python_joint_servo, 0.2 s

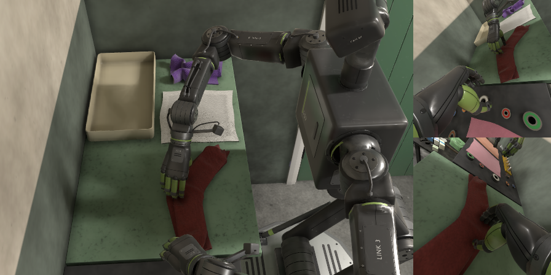R joints 75 33 -91 103 78 -47 -6, 437 -4 877, 1 0 -100, 26 96 0, 50, tips 15 14 124, 21 79 125, 4 79 125, -12 80 122, -27 82 109. L joints 76 83 -79 109 119 -51 -46, 427 298 982, 8 -15 -99, -50 85 -17, 50, tips 15 -14 125, 21 -79 126, 4 -80 126, -12 -80 122, -28 -81 110. Torso joints 425. Base. Camera 415 799 1959, -4 -67 -74, -100 6 0
right.servo_j([1.300, 0.581, -1.584, 1.796, 1.366, -0.822, -0.100])
right.gripper.move(0.050)
right.move_thumb(0.015, 0.014, 0.124)
right.move_index(0.021, 0.079, 0.125)
right.move_middle(0.004, 0.079, 0.125)
right.move_ring(-0.012, 0.080, 0.122)
right.move_little(-0.027, 0.082, 0.109)
left.servo_j([1.323, 1.445, -1.384, 1.897, 2.076, -0.885, -0.807])
left.gripper.move(0.050)
left.move_thumb(0.015, -0.014, 0.125)
left.move_index(0.021, -0.079, 0.126)
left.move_middle(0.004, -0.080, 0.126)
left.move_ring(-0.012, -0.080, 0.122)
left.move_little(-0.028, -0.081, 0.110)
torso.move(0.425)
base.move(0.000, 0.000, 0.000)

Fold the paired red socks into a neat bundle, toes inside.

right.servo_j([1.295, 0.578, -1.587, 1.791, 1.361, -0.819, -0.101])
right.move_middle(0.004, 0.080, 0.125)
right.move_ring(-0.012, 0.081, 0.122)
left.servo_j([1.323, 1.443, -1.385, 1.894, 2.077, -0.885, -0.808])
left.move_little(-0.028, -0.081, 0.109)
